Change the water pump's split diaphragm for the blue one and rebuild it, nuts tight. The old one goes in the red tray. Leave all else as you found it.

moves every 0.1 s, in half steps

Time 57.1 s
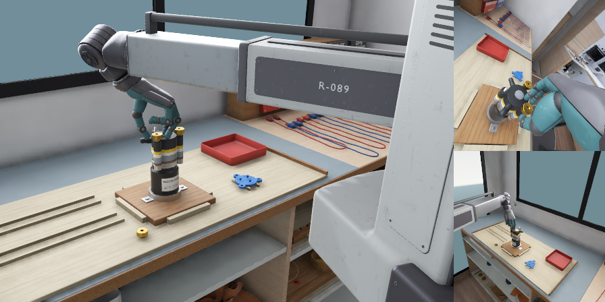C522 R463590501500600500593500537030t515525622i524570622m506571623r492532578l482532570e460539475

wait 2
Rt500503500m500496500
Rt500504500i500496500m500495500
R501500502500498500500t500504500i500493500m500495500
Rt500504500i500492500m500495500
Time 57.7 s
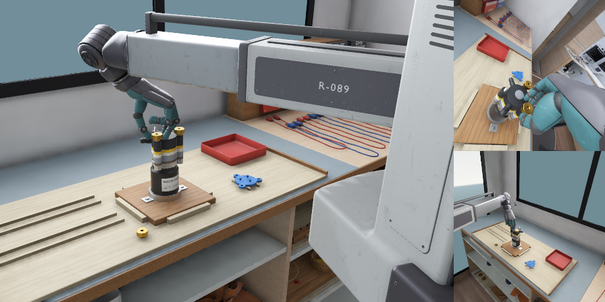C522 R463590501500600500593500538023t515528622i524567623m506566623r492532578l482532570e460539475

R501500502500496500500t500504500i500498500m500495500
Ri500498500m500500499
R501498502500496500500i500501500m500497499
R501500502500494500500t501509497i499497499m499494497r500499496l501500498
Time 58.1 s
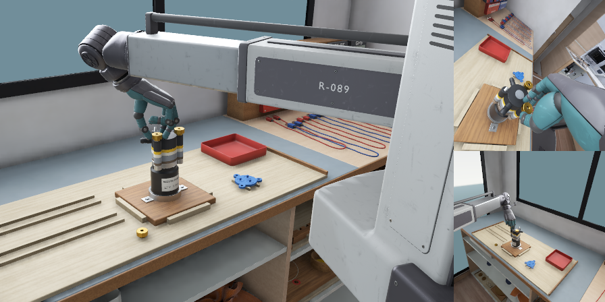C522 R463590501500600500592500540019t515530622i524563623m507566623r492532578l482532570e460539474

R502500503500488500500t502515494i499493498m499490496l501499496
R501500502498478501500t502516493m499490496r500499496
R501498502498442501500t501516494i499494499m500490497r500499496l501499496
R501498502500404500500t500513495i499496499m500491497r500499496l501500496
